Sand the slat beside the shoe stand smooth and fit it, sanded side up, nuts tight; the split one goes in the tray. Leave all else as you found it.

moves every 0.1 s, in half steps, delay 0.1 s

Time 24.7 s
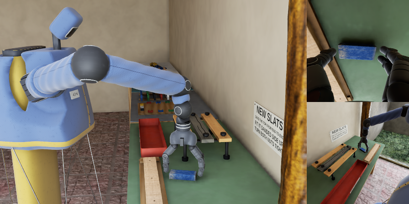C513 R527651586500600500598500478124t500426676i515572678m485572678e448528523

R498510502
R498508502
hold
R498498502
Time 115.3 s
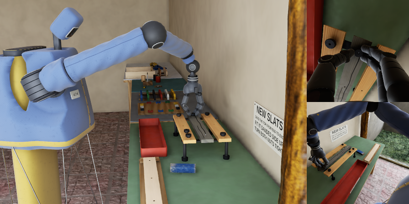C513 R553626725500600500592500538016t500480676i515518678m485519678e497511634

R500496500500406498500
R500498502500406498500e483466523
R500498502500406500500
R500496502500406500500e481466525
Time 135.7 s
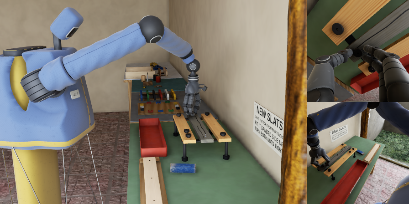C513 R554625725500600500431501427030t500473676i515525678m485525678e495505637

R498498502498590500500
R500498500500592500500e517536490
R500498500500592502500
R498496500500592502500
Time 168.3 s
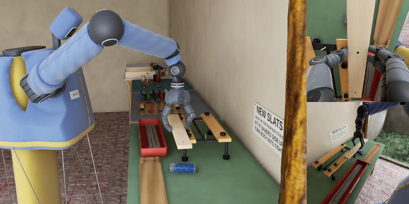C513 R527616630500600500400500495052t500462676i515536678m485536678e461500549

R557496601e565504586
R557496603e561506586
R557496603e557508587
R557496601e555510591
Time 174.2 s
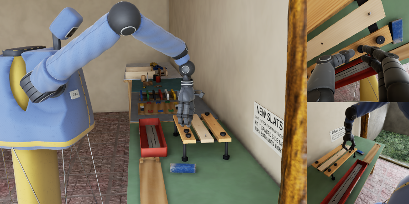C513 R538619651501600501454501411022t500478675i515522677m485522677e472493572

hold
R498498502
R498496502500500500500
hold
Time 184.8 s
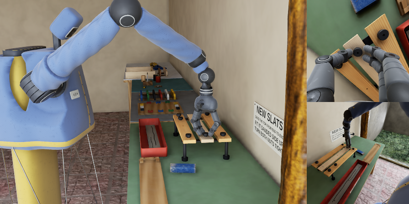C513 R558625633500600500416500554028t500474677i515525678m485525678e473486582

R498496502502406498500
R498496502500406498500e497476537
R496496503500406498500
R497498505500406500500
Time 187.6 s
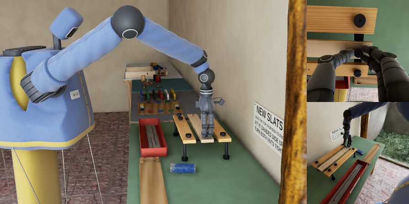C513 R558626633500600501494501400017t500479676i515518677m485518677e475496573

R500494502500594502500
R500496500500594500500e508532483
R500494498500592500500
R498494500498592500500e507520493
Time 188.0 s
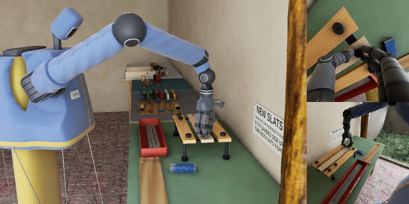C513 R558626633500600501433500426017t500479676i515518677m485518678e476503568

R498496500498592500500e505516495
R498494500498592500500
R498494500500594500500
R498494498500594500500e508530487
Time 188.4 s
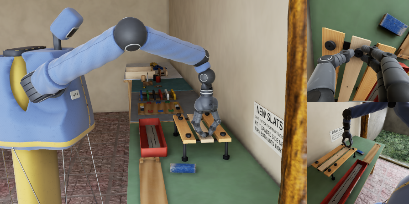C513 R559626633500600500401500483017t500479676i515518677m485519678e477507566

R498494498500594500500
R496494501500594502500
R496494501500594502500e507528491
R496494501500592500500e504512497
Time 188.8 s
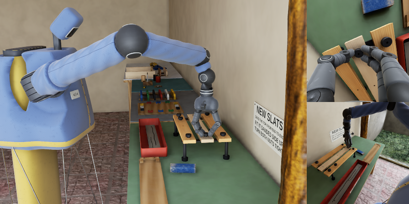C513 R558626632500600501413500549017t500480676i515518677m485519678e478513563

R496494503498590500500e501494506
R496494503498592500500e503498506
R496494503500592500500e504510499
R496494503500592500500e501496504
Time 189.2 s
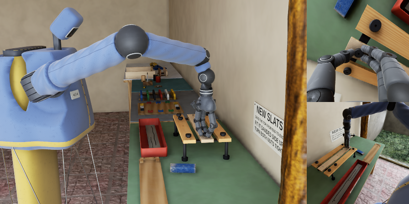C513 R558626632500600500461500592017t500480676i515518677m485519678e478513563

R496494503500590502500e501496504
R496494503500590502500t500513495i500491497m500489496
R496494503500590500500e502502502
R496494503498590500500e501492508
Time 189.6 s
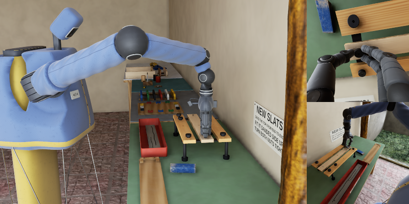C513 R558626632500600500525500597016t500480676i515518677m485519678e478514562

R497494505498592500500
R499494504500592500500e504510499
R499494504500592500500e504506501
R499494504500590500500e501490508
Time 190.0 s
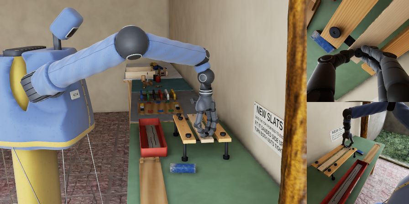C513 R557626633500600500579500562017t500480676i515518678m485519678e478514562

R499494504500590500500e501492508
R499494504500590500500t500507498i500495499m500494498
R501494504500592500500t500501500i500500501m500500501e507522495
R500494502500574500500t500499500i500502500m500502500
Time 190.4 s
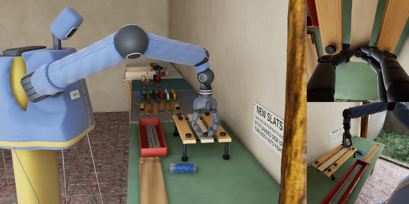C513 R557626633500600500600500501017t500479676i515518678m485519678e478514563

R498496502500538500500t500498500i500503500m500503500e503498506
Rt500497499i500504499m500504499
hold
hold
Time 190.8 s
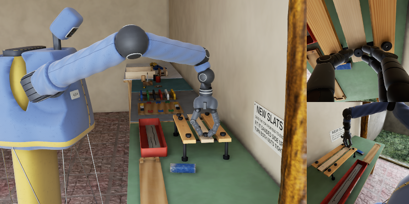C513 R558626633500600500597500476024t500476676i515521678m485522678e478514563

R498498502t500499500i500502500
Ri500502500m500501500
R498496502500480500500m500501501e500482512
R500494502500444500500t500499501
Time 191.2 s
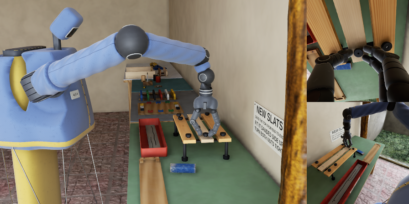C513 R558626633500600500597500477027t500475676i515524677m485524677e478514563

R500492502500416500500i500501501e495464521
R500496500500408500500e497472519
R500496500500406498500
R498498502500406498500e496478515
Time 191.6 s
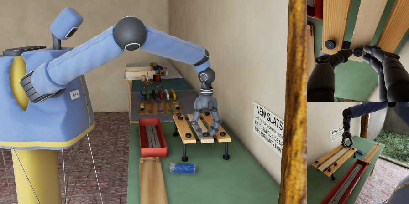C513 R558625633500600500594500535029t500474677i515525678m485525678e477506566

R498496502500406500500
R498494502500406500500e497472521
R500496502500406498500
R498498502500406498500e497474521
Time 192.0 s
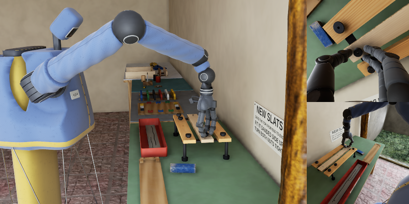C513 R558625633500600500551500586029t500474677i515525678m485525678e476501570

R498498502500406500500
R498496502500406500500e497474525
R498496502500406500500
R498498502500406498500e496474527
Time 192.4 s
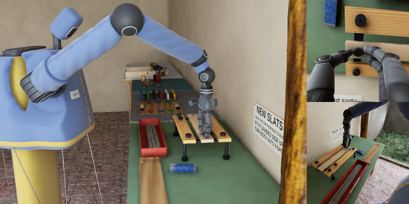C513 R558625633500600500486500599029t500474677i515525678m485525678e474494574

R499498504500406498500
R499498504500406500500e496474531
R498496502500406500500
R498496502500406498500e496474531
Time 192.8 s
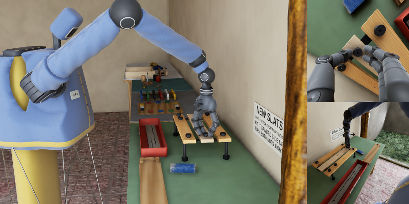C513 R558625633500600500427500568029t500474677i515525678m485525678e473488580

R498496502500406498500
R498496502500406500500e497474535
R498498502500408500500
R498498502500408500500e497476539
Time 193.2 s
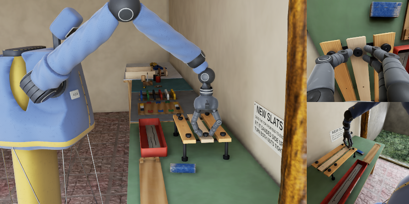C513 R558625633500600500400500508029t500474677i515525678m485525678e471481587

R498498502502406500500
R498496502502406498500e498486527
R496498503500406498500e502496512
R496498503500406500500e505504503
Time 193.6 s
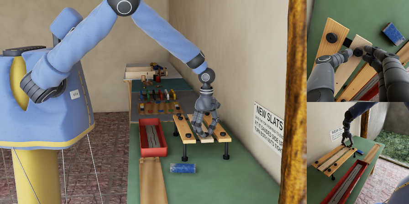C513 R558625633500600500418500443029t500474677i515525678m485525678e470476594

R498496502500406500500e506508499
R498498502500406500500e504508499
R498496502500406498500e504506499
R498496502500406500500e506506499
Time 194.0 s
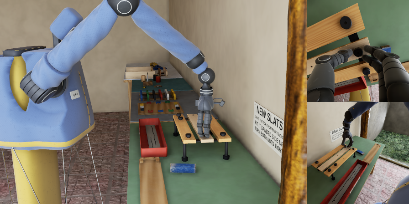C513 R558625633500600500471500404029t500474677i515525678m485525678e470476595

R498496502500406500500e506506499
R498500502500406500500e506508499
R496500503500406500500t500506500i500494500m500494500e506508499
R496500503500406500500e506506499
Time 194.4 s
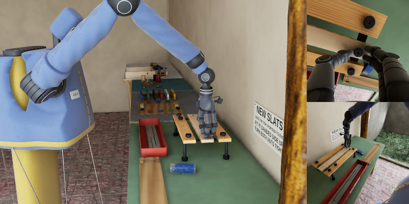C513 R558625633500600500538500407029t500474677i515525678m485525678e470476595

R496498503500426500500t500506500i500494500m500494500e506506499
R498498502500462500500t500501500i500494500m500494500
Rt500502499i500498499m500499499
Rt500508497i500494498m500495498
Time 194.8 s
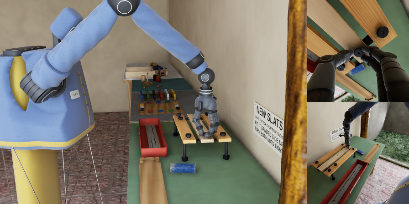C513 R558625633500600500573500431019t500478677i515520679m485519679e470476595

Rt500514494i500491496m500492496
R499498504500520500500t500517493i500489495m500489496e510526470
R501496504500556500500i500489496e519564421
R503496504500584500500t500515495i500489496e527600391
R502496502500594500500t500514495e528606399
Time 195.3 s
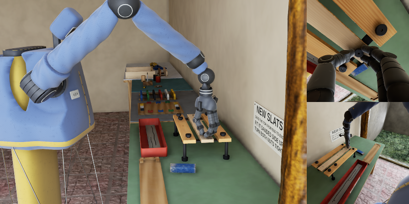C513 R558626633500600500560500420016t500480676i515519678m485518678e471481588

R502494502500596500500
R503494504500596500500
R503494504498596500500
R502494502498596500500
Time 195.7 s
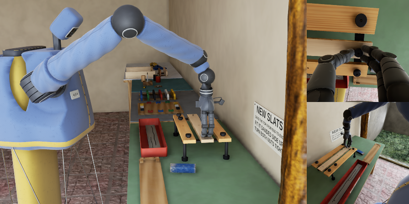C513 R558626633500600501497501400016t500480677i515518678m485518678e475497573

R502496502500596500500
R502496500500596500500
R502494500500594500500e508530487
R500494500498592500500e506514497
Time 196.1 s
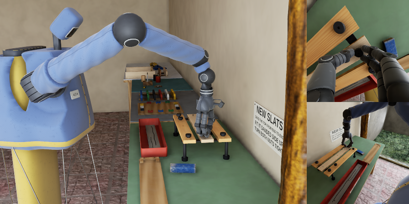C513 R558626633500600501434501425016t500480677i515518678m485518678e477504568

R500494500498592500500e506514497
R500494500500594500500
R500494498500594500500e506530485
R498494498500594500500
